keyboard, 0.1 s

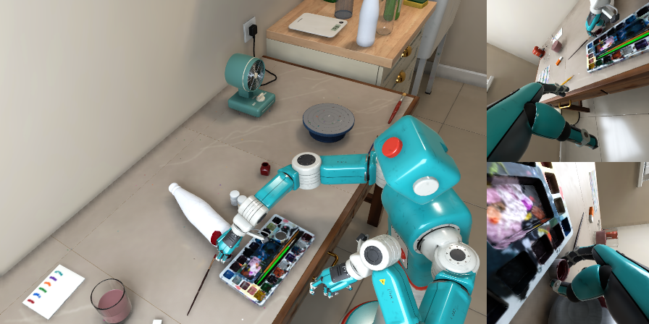R -113 954 647, -27 94 22, -63 0 -77, 23, tips 10 15 82, 16 48 83, 5 47 83, -7 29 37, -14 27 34. L 132 815 456, 0 100 0, 100 0 2, 63, tips 10 8 81, 16 -69 82, 4 -70 83, -7 -27 44, -14 -26 39. Camera 966, -5 69 73, 100 7 0

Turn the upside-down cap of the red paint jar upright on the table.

R> x15 thumb 0 -3 1 index 0 2 0 middle 0 2 1
